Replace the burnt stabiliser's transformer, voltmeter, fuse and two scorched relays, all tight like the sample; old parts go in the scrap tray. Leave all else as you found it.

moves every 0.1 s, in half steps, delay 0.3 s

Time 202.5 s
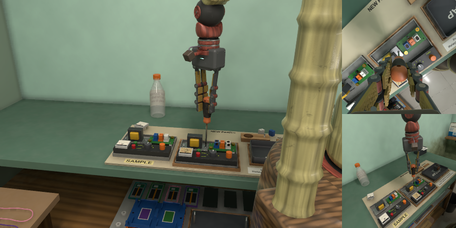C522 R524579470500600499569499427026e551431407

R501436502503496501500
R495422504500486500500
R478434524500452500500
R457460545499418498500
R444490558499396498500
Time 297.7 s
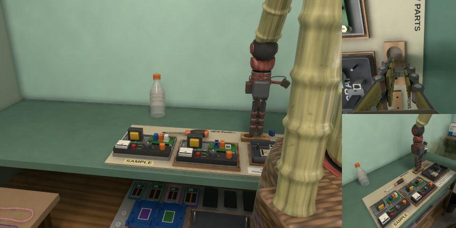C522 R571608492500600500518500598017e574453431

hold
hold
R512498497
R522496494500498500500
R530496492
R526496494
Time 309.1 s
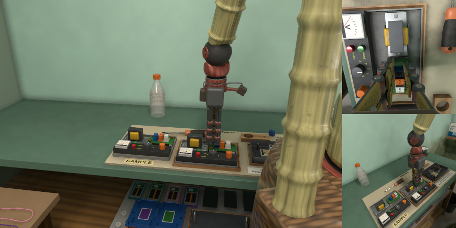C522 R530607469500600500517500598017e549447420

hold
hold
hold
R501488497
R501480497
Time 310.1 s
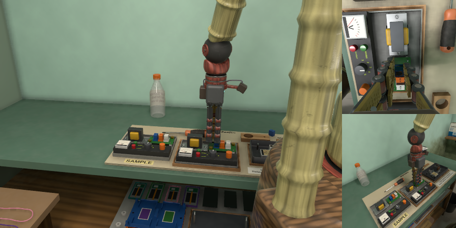C522 R530605469500600500517500599016e550446419

R505476497
R514456498
R545450496
R579462493
R601482494
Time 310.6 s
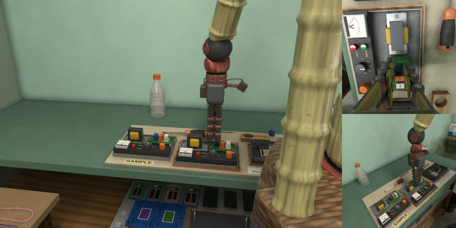C522 R531601469500600500517500599016e551443417

R607496495
R607506493
R606510494
R596526492
R581544492
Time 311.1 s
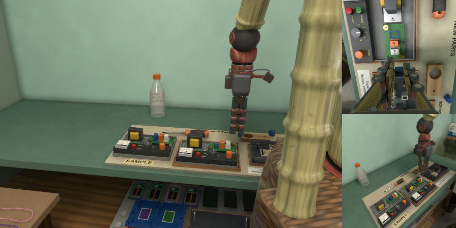C522 R554597469499600500517500598016e564438415

R548554494
R520552499
R501540497
R496526497500500500510
R499508498501500502506
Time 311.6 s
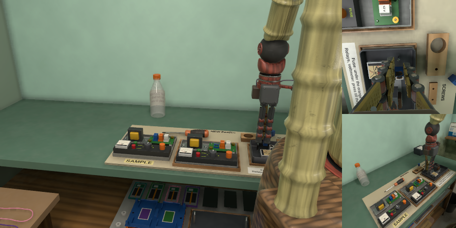C522 R570608468500600500517500598016e573445421

hold
hold
hold
hold
hold
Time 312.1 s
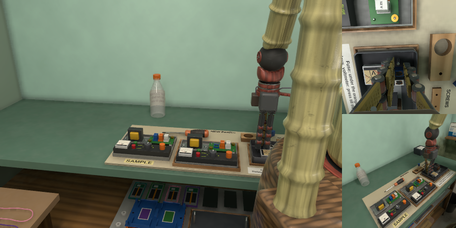C522 R570611468499600500517500599021e573447423

hold
hold
hold
R499498498
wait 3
R502474499502504499500
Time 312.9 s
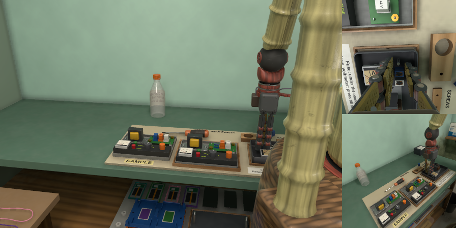C522 R570611468499600500517500598022e573447423

R504452503502514499500
R510436517500544500500
R518440529498574501503
R524456542500596500500
R529472546499604498500
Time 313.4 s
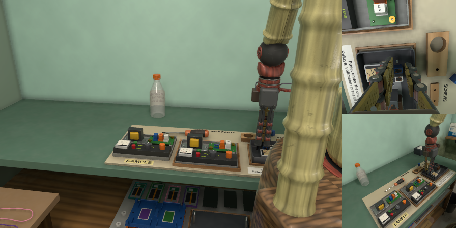C522 R570604469500600501529500596022e574442420

R528484544499608498500
R526484545500608500500
R526486541500608500500
R527484542500608500500
R528484544500608500500
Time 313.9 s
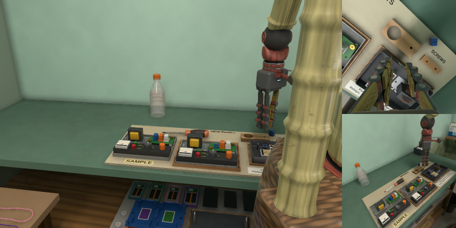C522 R576597480500600500592500538025e577441421

R528486544502608499500
R528492544501608497500
R524500540499602498500
R517514530500576500500
R510524517502546499500
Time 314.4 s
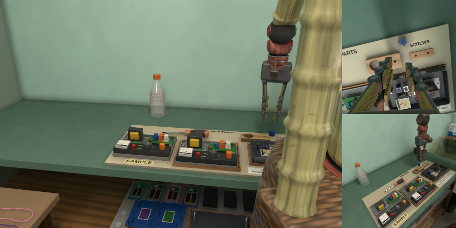C522 R583595491500600500590500456025e580443424

R504520505502522499500
R502508499
hold
hold
hold
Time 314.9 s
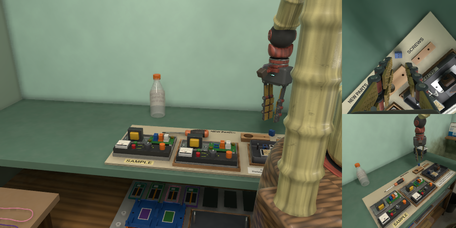C522 R586599497500600500559500419025e582449429

hold
R499512498
R499528498500498500500
R499544498
R499546503
R499544498
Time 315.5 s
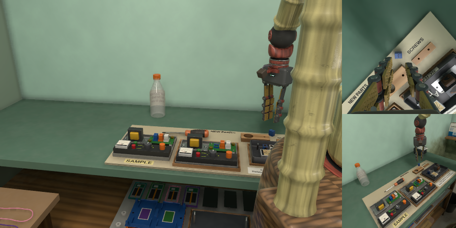C522 R586600497500600500559500419025e582449430

R498534496
R500518496
hold
hold
R499496498502498499475
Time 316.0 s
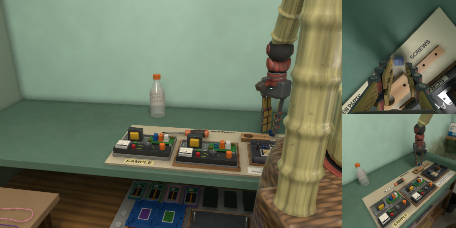C522 R586612497500600499560500420025e583458435

hold
R499496498500500500500
hold
hold
hold
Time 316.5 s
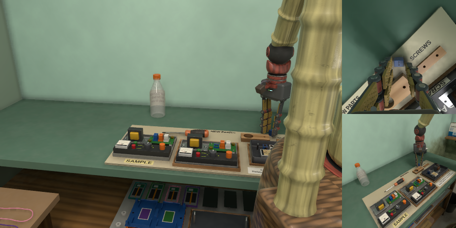C522 R586612497500600500560500420023e582458435

hold
hold
hold
hold
hold
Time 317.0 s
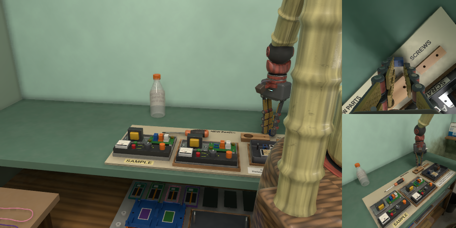C522 R586612497500600500560500420017e583458435

hold
R499480498
R496462495500502500500
R472446487500512500500
R444448471500522500500
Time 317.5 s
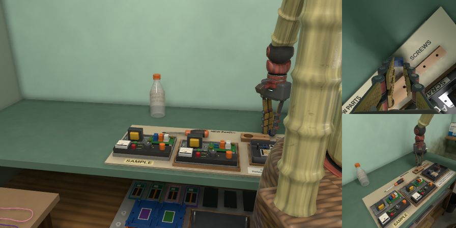C522 R586612497500600500560500420016e583457434

R418460459500532500500
R406476452500538500500
R401484452500540500500
R403486451498540501500
R404484453499542503500
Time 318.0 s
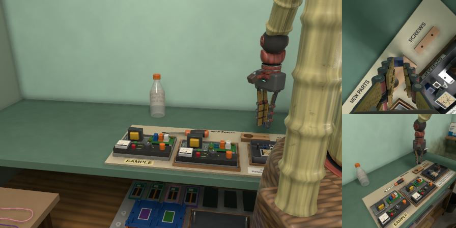C522 R577602492500600501549500413016e577449429

R405486450499542503500
R406484452501540502500
R406486452500540500500
R409496453498540501500
R417510458499536503500
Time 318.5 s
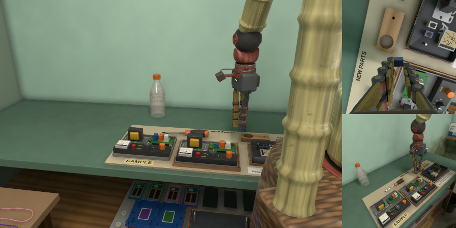C522 R552599480500600500515500401016e563443422

R444526471499524503500
R475532485501512502500
R496524497
R502510499501502502500
hold
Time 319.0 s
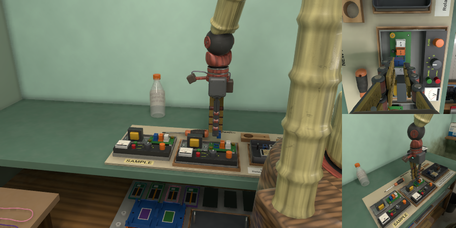C522 R530601469501600500484500401016e550444418

hold
hold
hold
hold
hold
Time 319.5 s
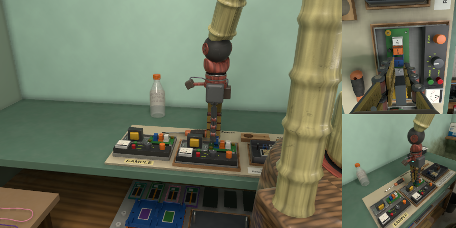C522 R530604469500600500482500402016e550445418

hold
R504496498
R505496497
hold
hold
hold
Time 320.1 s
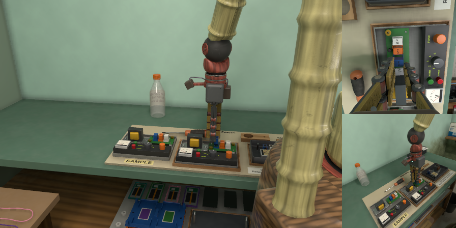C522 R530604469500600500482500402016e550445418

R500502500500498500500
R500506500
R500508500500498500500
R502508499
R504510498
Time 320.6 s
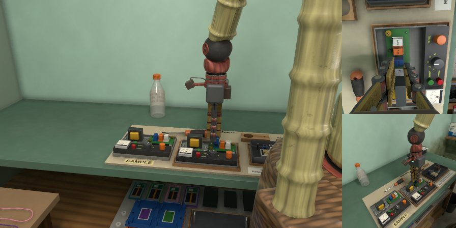C522 R530605469500600500483500401016e550446419

R503512496
R503516496501500502500
R501522497
R501526497502500504500
R501532497
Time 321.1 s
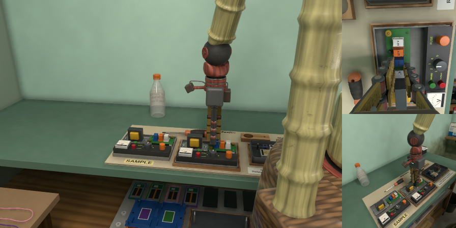C522 R530607469500600500484500401016e549447420

R501534497
hold
hold
R502538495500498504500
R502542495500498504500
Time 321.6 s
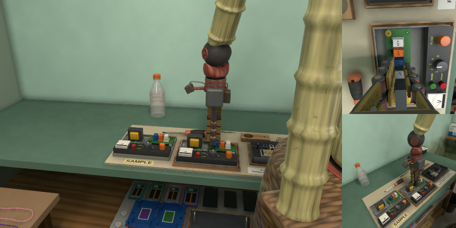C522 R530608469500600500484500401016e549449421

hold
R501542493500500504500
hold
hold
R502530495499500503500
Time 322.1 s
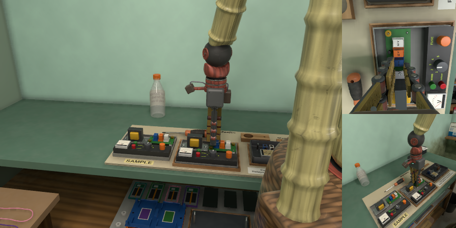C522 R530608469500600500484500401016e549449422

R501518497500500500500
R501504497
R501494497
R502492499
hold
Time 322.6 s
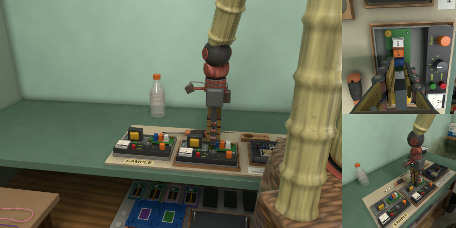C522 R530608470500600500484500401016e549449421

hold
R502490499
hold
hold
R502494499500500500510
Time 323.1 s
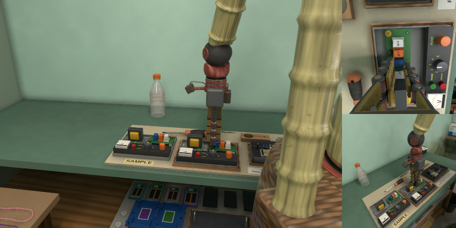C522 R530608469500600500484500401016e549447420

R502496499
hold
hold
hold
R501498497
hold
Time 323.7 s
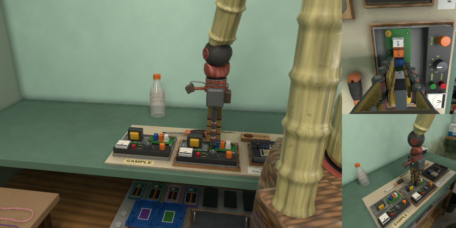C522 R530607470500600500484500401018e549447420

hold
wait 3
R504480498
R504458498500500500540
R502432499500500500540
R503420496500500500540
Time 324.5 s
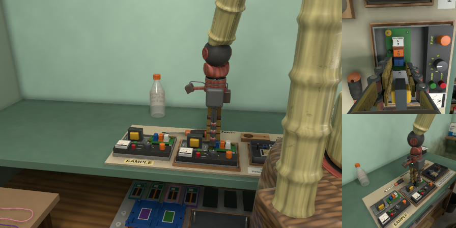C522 R530607470500600500484500401026e549447420

R502408499500500500540
R504408498500500500540
R503422501500500500540
R502446499497500499540
R502472499497500499540
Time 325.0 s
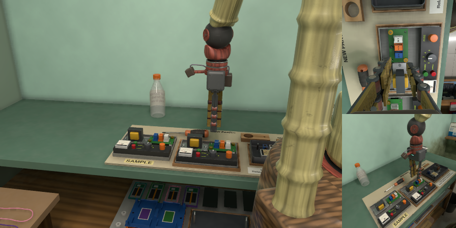C522 R530590469500600500484500401036e553434410

R501486502500500500540
R502494499500500500540
R503494496500500500540
R503496496500500500540
R504496498500500500539
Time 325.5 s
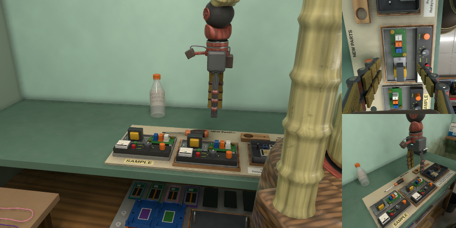C522 R530580470500600500484500401080e554430407

hold
hold
hold
hold
hold
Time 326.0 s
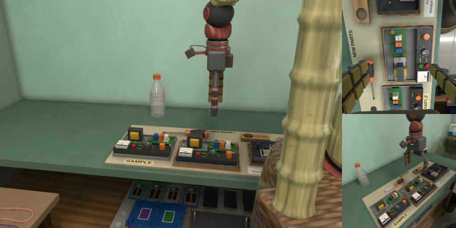C522 R530580470500600500484500401123e554430407

hold
hold
hold
hold
hold
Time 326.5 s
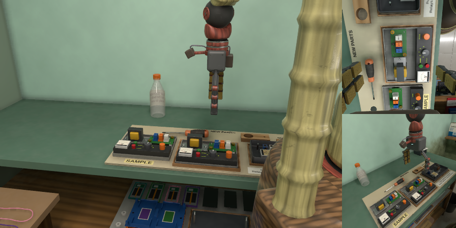C522 R530580470500600500484500401132e554430407

hold
hold
hold
hold
hold
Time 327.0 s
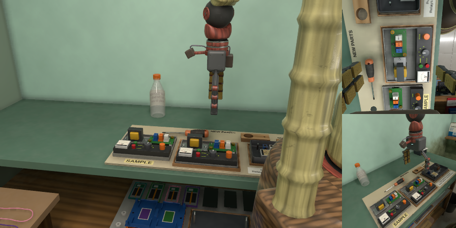C522 R530580470500600500484500401132e554430407

done
